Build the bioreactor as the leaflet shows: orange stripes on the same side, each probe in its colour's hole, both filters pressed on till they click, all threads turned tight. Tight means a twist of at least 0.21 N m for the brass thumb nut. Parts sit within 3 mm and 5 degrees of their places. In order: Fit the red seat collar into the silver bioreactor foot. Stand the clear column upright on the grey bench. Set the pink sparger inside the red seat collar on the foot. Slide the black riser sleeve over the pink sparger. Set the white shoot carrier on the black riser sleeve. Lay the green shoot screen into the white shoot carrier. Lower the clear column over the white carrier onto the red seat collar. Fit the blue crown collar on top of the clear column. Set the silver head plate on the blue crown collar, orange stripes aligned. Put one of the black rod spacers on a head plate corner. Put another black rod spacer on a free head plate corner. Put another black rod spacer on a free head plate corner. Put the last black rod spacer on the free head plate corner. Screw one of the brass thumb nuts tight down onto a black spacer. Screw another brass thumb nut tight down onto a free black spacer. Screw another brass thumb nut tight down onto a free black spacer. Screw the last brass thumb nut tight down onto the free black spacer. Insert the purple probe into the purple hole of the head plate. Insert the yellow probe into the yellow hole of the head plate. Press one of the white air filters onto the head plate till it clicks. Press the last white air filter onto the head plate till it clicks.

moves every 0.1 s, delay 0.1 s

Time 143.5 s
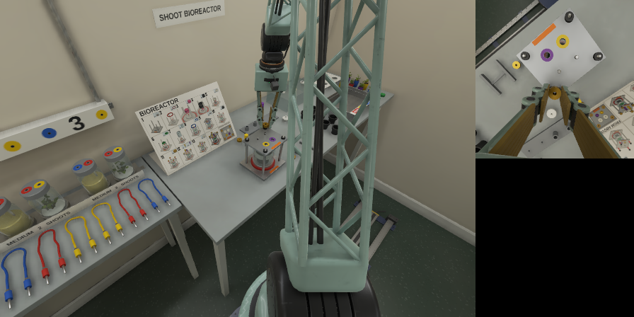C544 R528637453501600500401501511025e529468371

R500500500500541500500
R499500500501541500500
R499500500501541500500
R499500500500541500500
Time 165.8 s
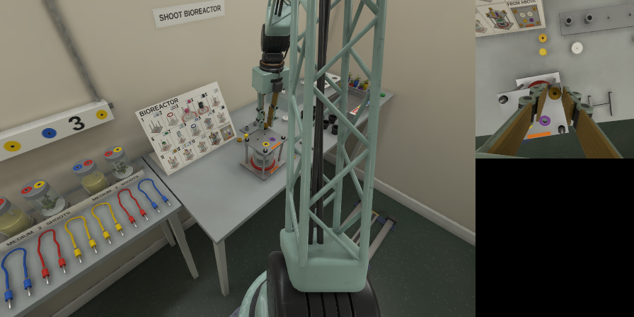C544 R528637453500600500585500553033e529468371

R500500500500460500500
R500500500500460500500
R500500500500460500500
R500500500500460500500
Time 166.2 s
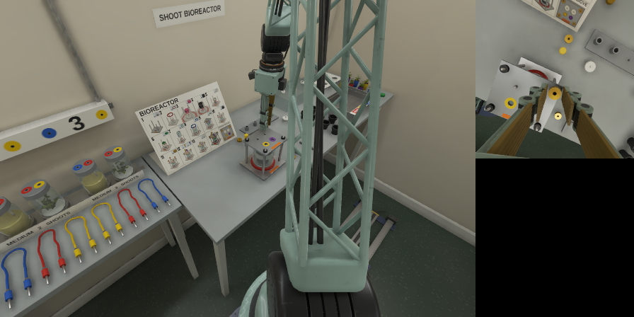C544 R528637453500600500540500592033e529468371

R500500500500460500500
R500500500500460500500
R500500500500460500500
R500500500499461500500
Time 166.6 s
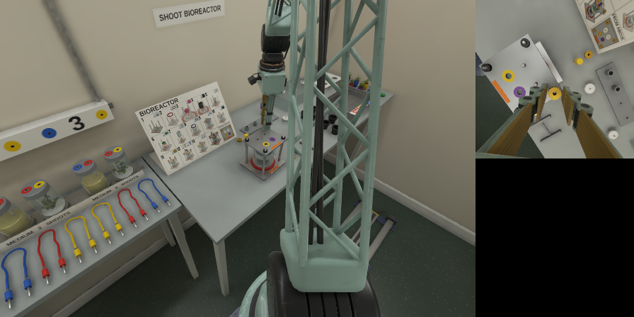C544 R528637453500600500480500598033e529468371

R500500500499461500500
R500500500500460500500
R500500500500460500500
R500500500500460500500
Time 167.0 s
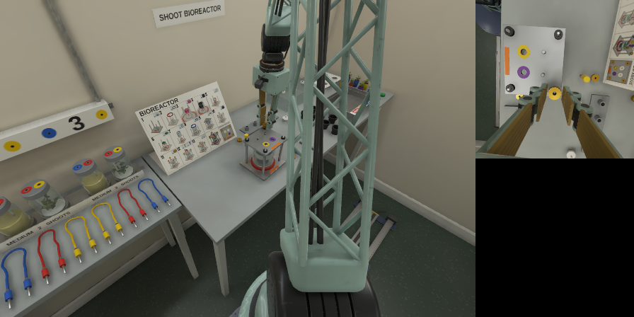C544 R528637453500600500428500570034e529468371

R500500500500460500500
R500500500500460500500
R500500500500460500500
R500501500500464500500
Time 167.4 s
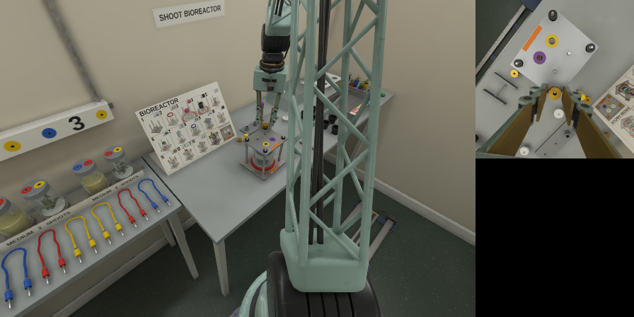C544 R528637453500600500401500517034e529468371

R500500500500479500500
hold
R500500500
R500499499500500500488
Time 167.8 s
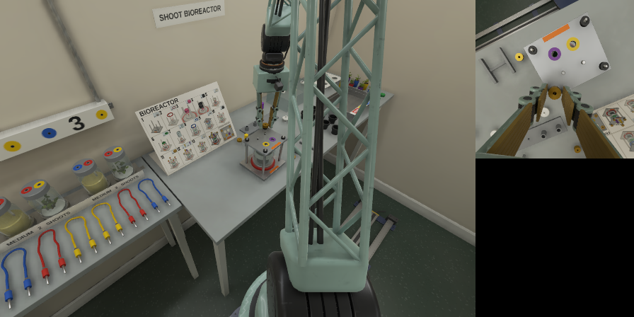C544 R528638453500600500402500483034e529468371

R500500500
hold
hold
hold
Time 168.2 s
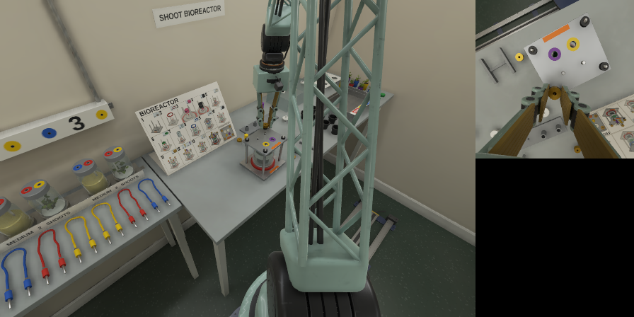C544 R528637453500600500402500482025e529468371

hold
R500500500500504500496
R500500500500519500500
R500500500500534500500
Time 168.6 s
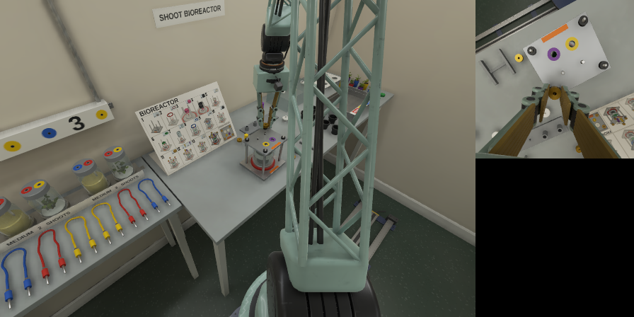C544 R528637453500600500401500488025e529468371

R500500500500541500500
R500500500500542500500
R500500500500541500500
R500500500500541500500
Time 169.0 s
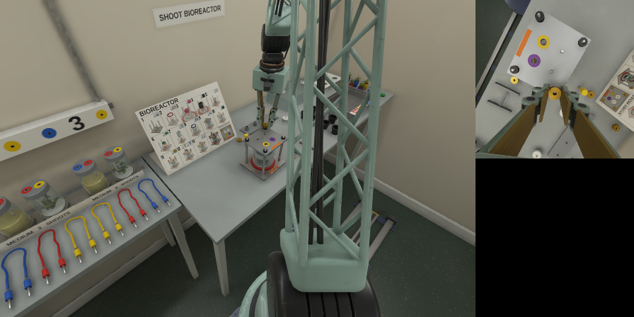C544 R528638453500600500412500547025e529468371

R500500500500541500500
R500500500500541500500
R500500500500542500500
R500500500500542500500
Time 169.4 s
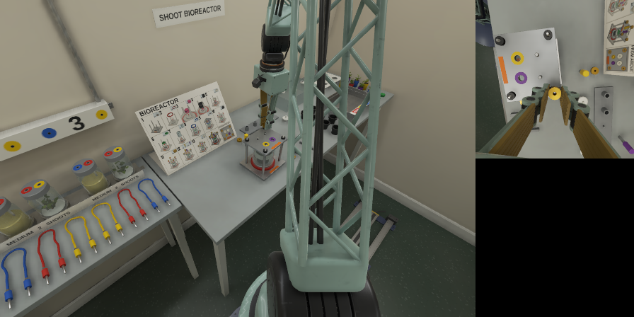C544 R528638453500600500455500589025e529468371

R500500500500541500500
R500500500500541500500
R500500500500541500500
R500500500500541500500
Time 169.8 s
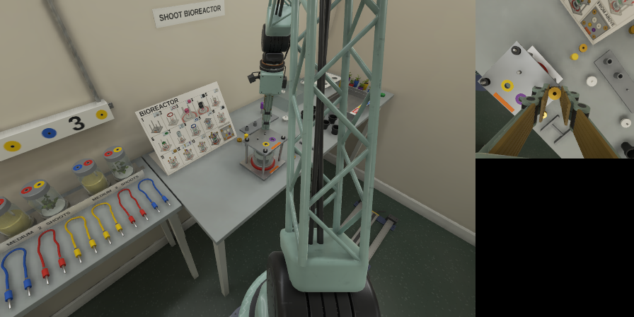C544 R528638453500600500516500599025e529468371

R500500500500541500500
R500500500500542500500
R500500500500542500500
R500500500500541500500
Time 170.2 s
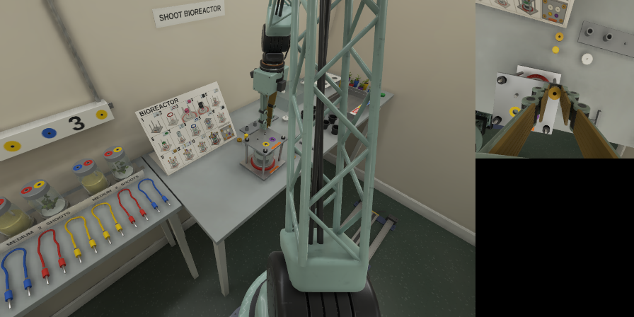C544 R528638453500600500571500571025e529468371

R499500500500530500500
hold
R500499500500503500500
R500499500500501500494
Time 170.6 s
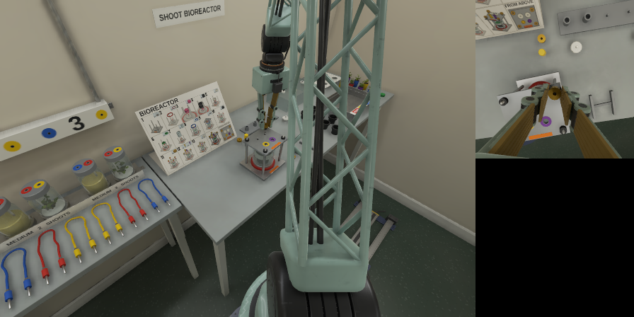C544 R528638453500600500590500543026e529468371

hold
R500499500500500500513
hold
hold
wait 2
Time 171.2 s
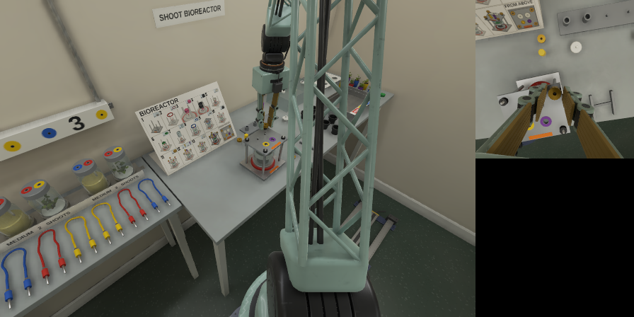C544 R528638453500600500590500543040e529468371

R499493500500499500500
R499482501500497500500
R496475503500488500500
R493477506500477500500
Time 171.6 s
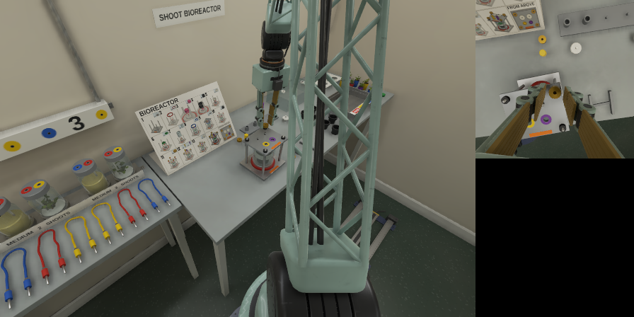C544 R528634453500600500589500545040e529467369

R490484508499470500500
R489492508499467500503
R489498509500466500500
R490501508500465500500
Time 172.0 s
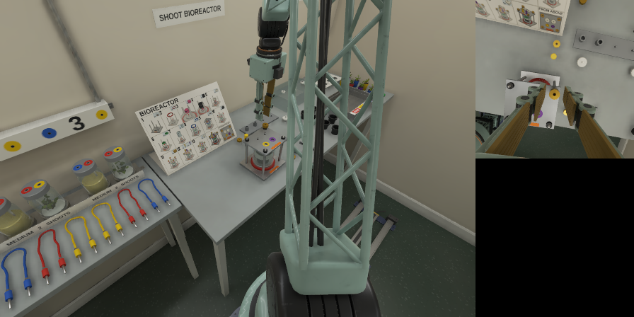C544 R524627456500600500564500577040e527465367

R490502509500465500500
R489505509500466500500
R489506508500466500500
R490507509501466501500
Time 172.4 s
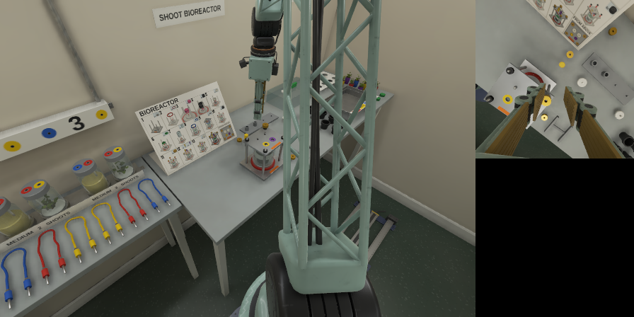C544 R520628460501600499517500599043e524467370

R490508509501466501500
R490509508500466500503
R489510508500466500500
R489512509500466500500
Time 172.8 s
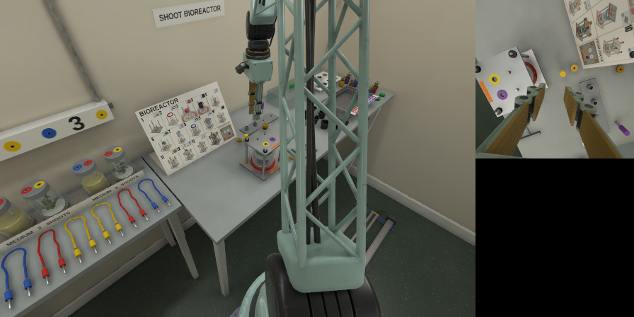C544 R515631464501600500466500594043e522470374

R489512509501466501500
R489513509501466501500
R490514508500466500500
R490516509500466500500
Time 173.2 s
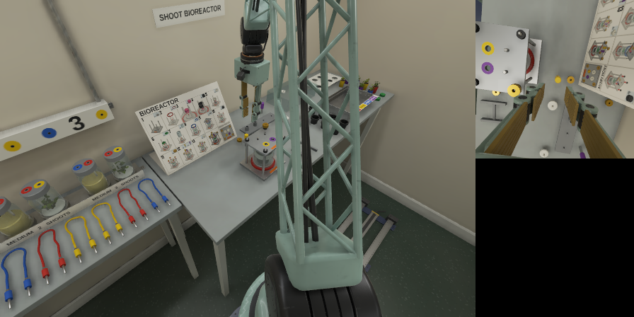C544 R511636467500600500424500565046e519474379

R489517509501466500500
R490517508501466501500
R489520508500466501500
R490522509500466500500
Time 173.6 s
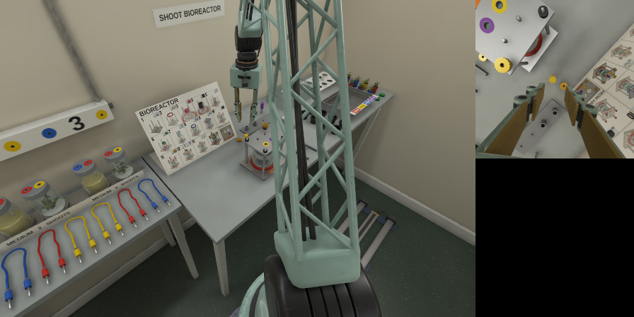C544 R506643471501600500402501519046e516480385

R490526508501466500500
R489530509501466501500
R491534507501470501500
R493536506501477500500
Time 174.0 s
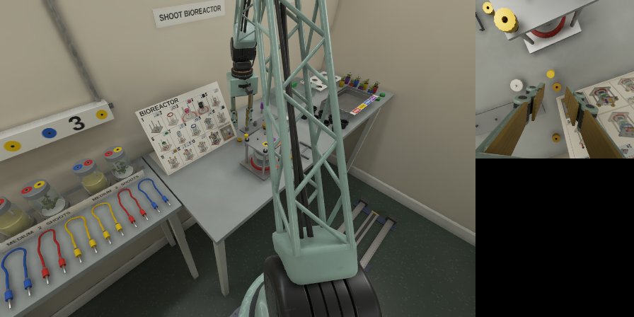C544 R501654475501600499405500468046e513487392

R496532503501486500500
R498523501
R500512500
hold
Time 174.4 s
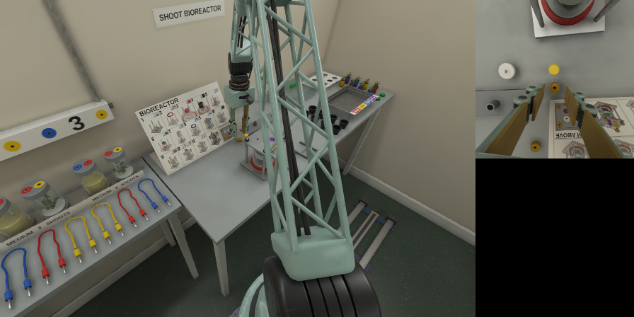C544 R499668476501600499416500446046e511495399

hold
hold
R500507500
R500514500
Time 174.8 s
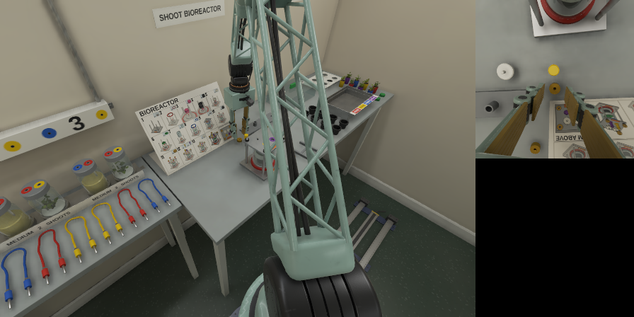C544 R499669476500600500415500447046e511496399

R500517500
R501513500
R500510500
R500509500
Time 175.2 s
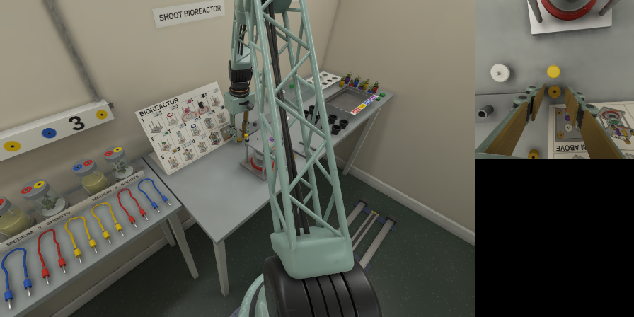C544 R500675476501600500415500447046e510499402

R500506500
hold
hold
R500499500500500500477
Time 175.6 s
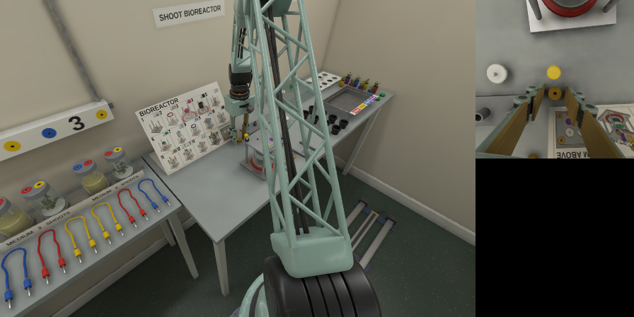C544 R500677476500600500415500447046e510501403

hold
R500500500
hold
hold
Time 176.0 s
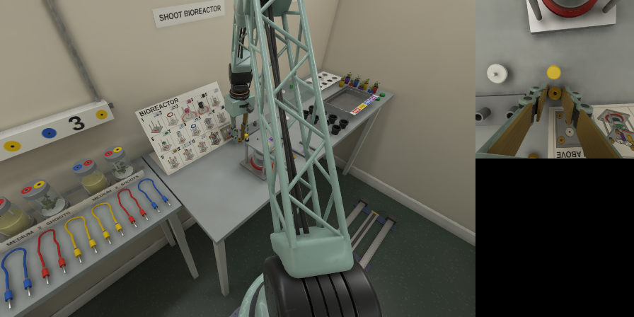C544 R500677476500600500415500447026e510501403

hold
hold
R500500500500500500497
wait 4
R500489500
R500476500
R500460498500498500500
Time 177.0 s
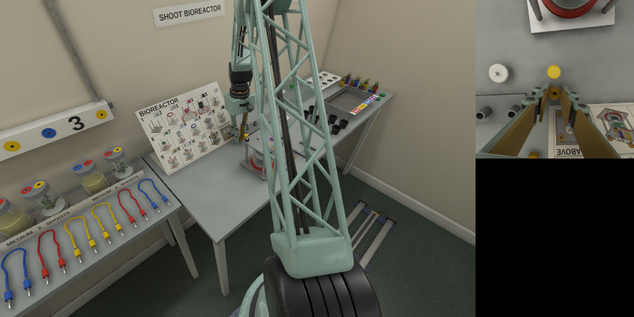C544 R500674476500600500415500447025e510500402

R501452496500495500500
R505449487500487500500
R508451479500479500500
R511459472499472500500
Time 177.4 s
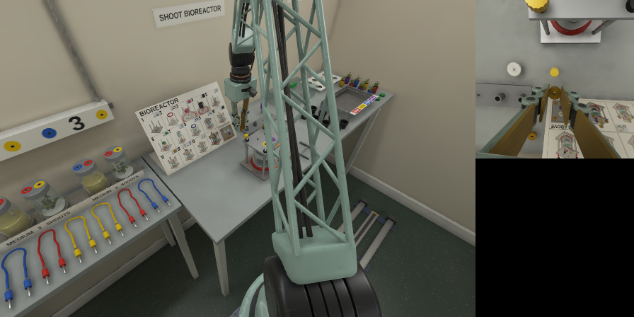C544 R501654473500600501423501436025e512487392

R512465469498467500500
R512473467498466500500
R512477466498466499500
R513481466498465499500
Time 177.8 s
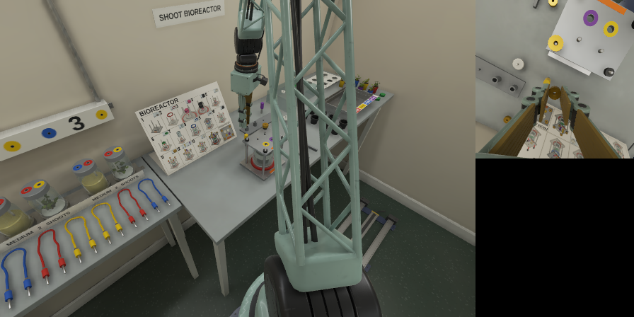C544 R506640459500600502462501408025e516473377

R513483467498465499500
R513486467498465500500
R512488466498465500500
R513490467498466499500
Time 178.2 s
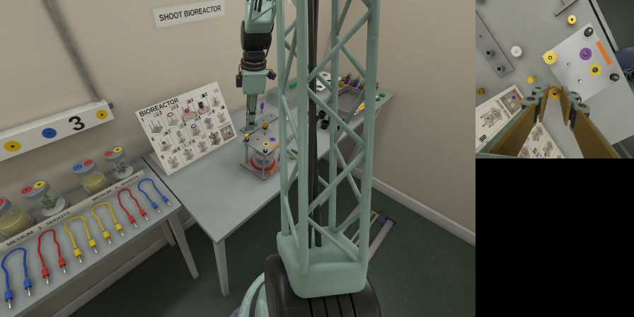C544 R512633445500600502514502401025e520464364

R513490466498466499500
R513492467498466499500
R513494467498466499500
R512496466498465499500
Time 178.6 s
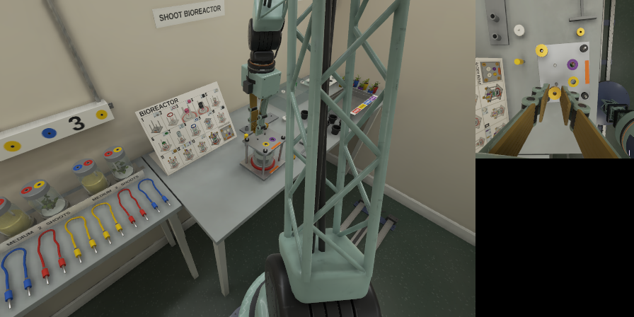C544 R517629431500600501561501420025e523457353

R512497466499465500500
R513499468499466500500
R512501470498469499500
R509505477498476499500
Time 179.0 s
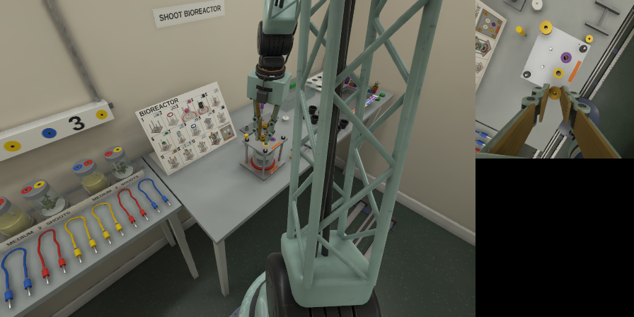C544 R523628417499600502592501461025e526452343

R505507486499485499500
R503506493499493500500
hold
hold
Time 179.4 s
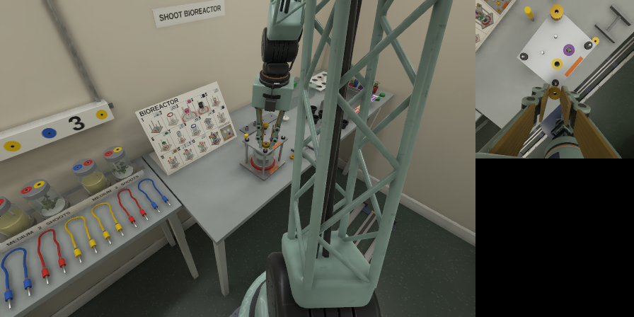C544 R525630411499600501598501480025e527451340

R500500500499500499500
hold
hold
R501505506
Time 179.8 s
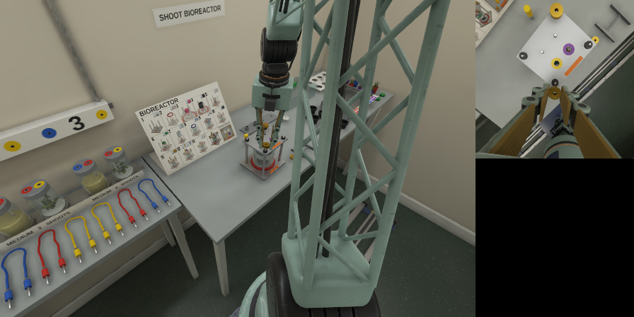C544 R525631411500600500598500480025e527451340

R501510510
R501512510
R501510504
R501508501
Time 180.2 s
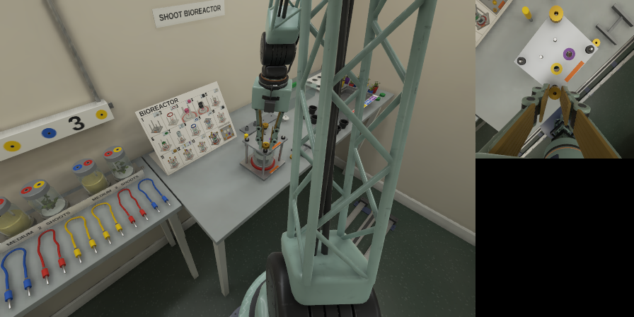C544 R525634414500600500598500480025e527453346

R500506500
R500503500
hold
hold
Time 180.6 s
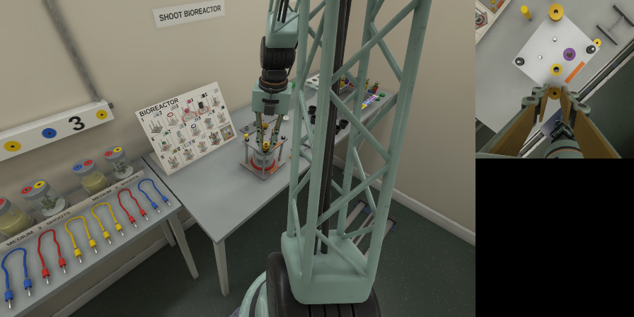C544 R525636414500600500598500480025e527454348

hold
R500501500500503500500
R500501500500518500500
R500501500500533500500
R500501500500541500500
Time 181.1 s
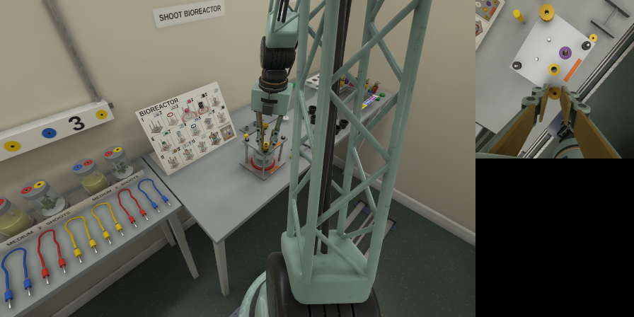C544 R525636414500600500593500463025e527454348

R500501500500542500500
R500501500500542500500
R500501500500543500500
R500501500500543500500
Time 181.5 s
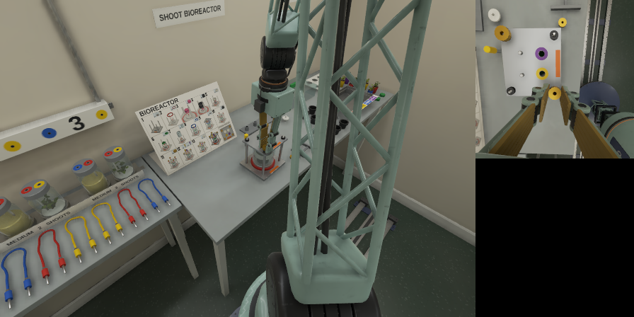C544 R525636414500600500554500416025e527454348

R500501500500542500500
R500501500500541500500
R500501500500540500500
R500501500500541500500
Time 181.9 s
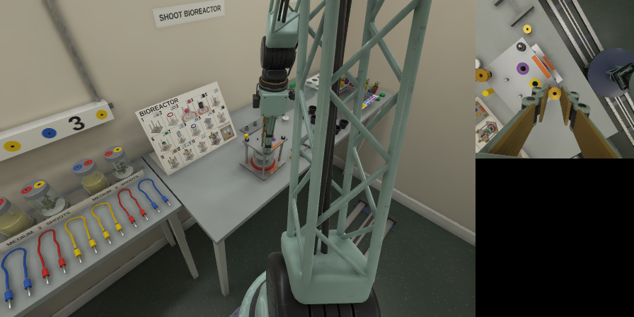C544 R525636414500600500495500400025e527454348

R500501500500542500500
R500501500500542500500
R500501500500542500500
R500501500500542500500
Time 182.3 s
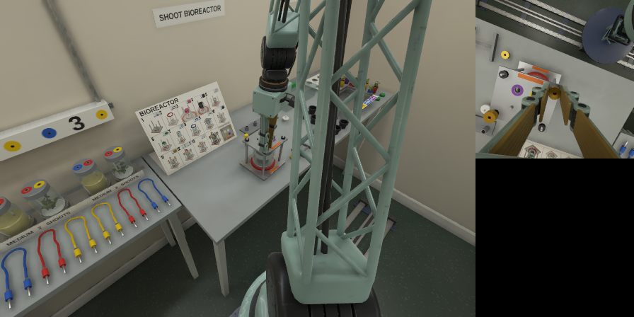C544 R525636414500600500438500422025e527454348

R500501500500542500500
R500501500500541500500
R500501500500541500500
R500501500500541500500
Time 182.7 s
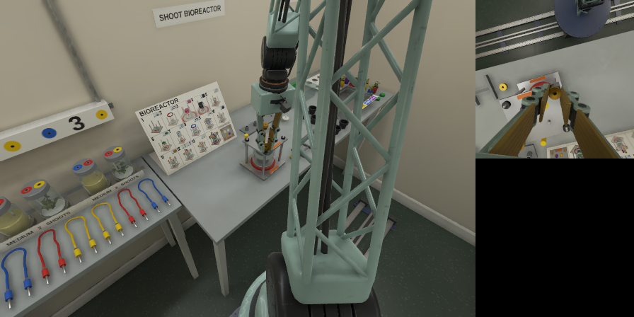C544 R525636414500600500404500472025e527454348

R500501500500542500500
R500501500500542500500
R500501500500542500500
R500501500500542500500
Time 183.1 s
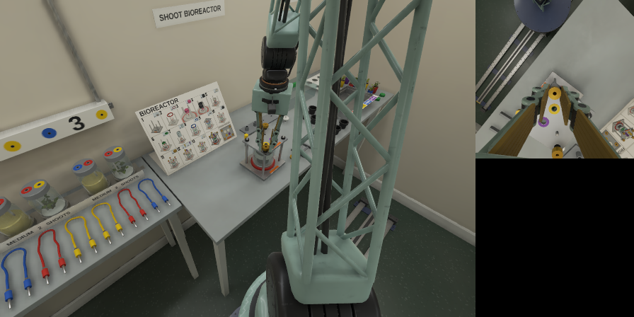C544 R525636414500600500406500533025e527454348

R500501500500541500500
R500501500500541500500
R500501500500541500500
R500501500500542500500
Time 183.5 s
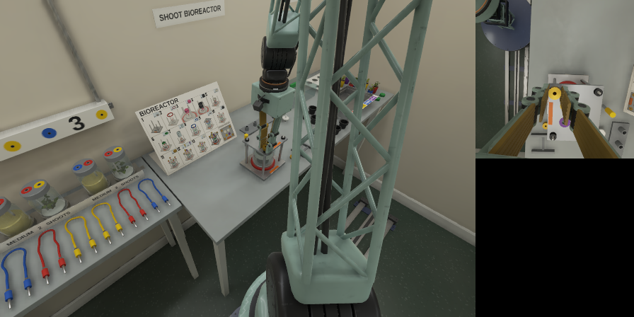C544 R525637414500600500442500581025e527454348

R500501500500542500500
R500501500500542500500
R500501500500542500500
R500501500500542500500
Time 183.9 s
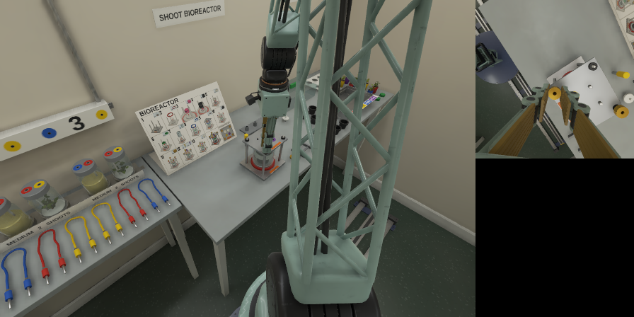C544 R525637414500600500500500600025e527454348

R500501500500542500500
R500501500500542500500
R500501500500542500500
R500501500500542500500
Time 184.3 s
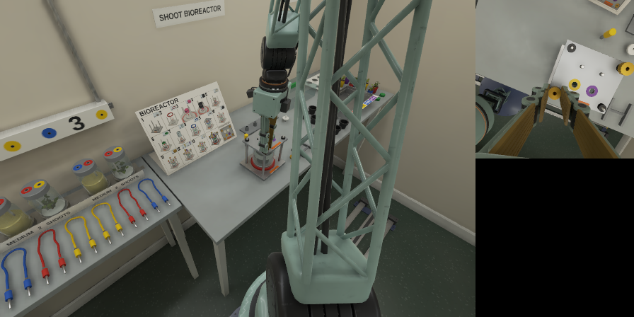C544 R525637414500600500559500581025e527454348

R500501500500543500500
R500501500500543500500
R500501500500537500500
R500501500500521500500
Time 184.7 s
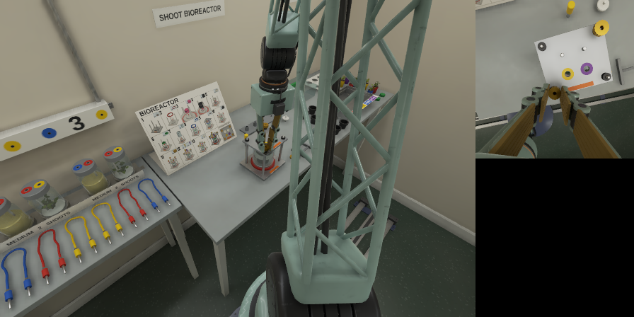C544 R525637414500600500595500531025e527454348

hold
hold
R500501500500500500508
hold
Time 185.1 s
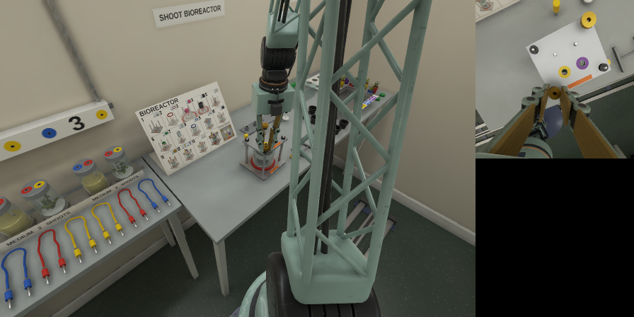C544 R525637414500600500598500520025e527454348

hold
hold
hold
R500500500500488500500
R500500500500471500500
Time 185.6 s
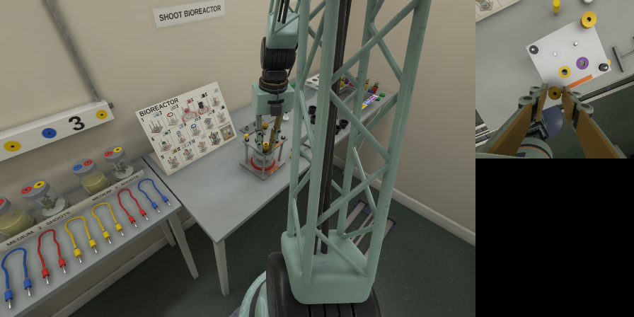C544 R525637414500600500598500520034e527455348

R500500500500462500500
R500500500500460500500
R500500500500460500500
R500500500500460500500
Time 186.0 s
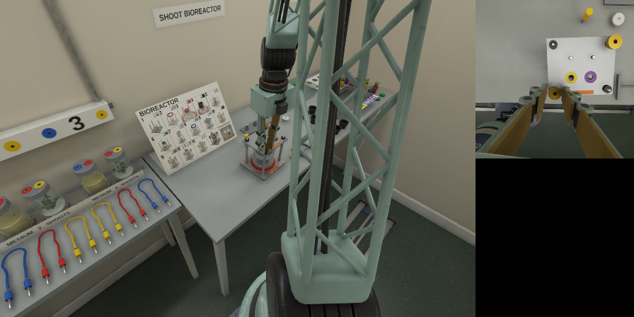C544 R525637414500600500576500565033e527454348

R500500500500460500500
R500500500500460500500
R500500500500460500500
R500500500500460500500
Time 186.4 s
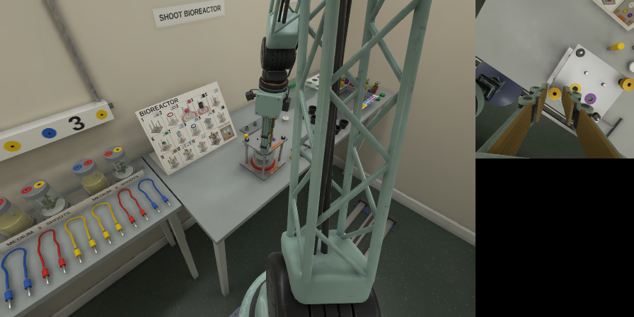C544 R525637414500600500526500597033e527454348

R500500500500460500500
R500500500500460500500
R500500500500460500500
R500500500500460499500
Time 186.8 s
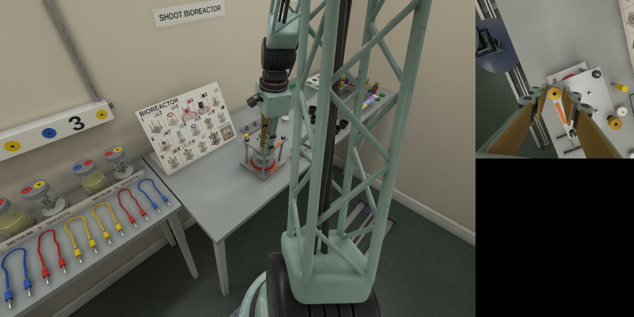C544 R525637414500600500466500594033e527454348

R500500500500460499500
R500500500500460500500
R500500500500460500500
R500500500500460500500
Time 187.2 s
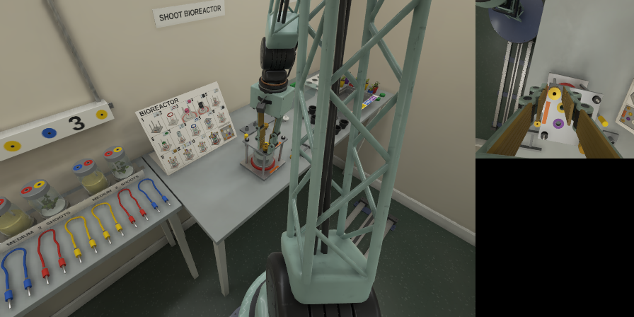C544 R525637414500600500418500558034e527454348

R500500500500460500500
R500500500500460500500
R500500500500461500500
R500500500500460500500
